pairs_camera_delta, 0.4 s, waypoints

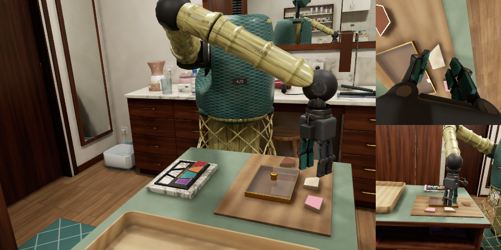R 364 117 884, 7 96 29, 48 22 -85, 49. Base. Camera 464, -7 -95 -29

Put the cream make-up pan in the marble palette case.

position x=-4 y=+1 z=+2 rotation rx=-1.9 ry=-26.2 rz=-7.8 grip=-3 | base forward=+0 left=+0 turn_left=+0.0
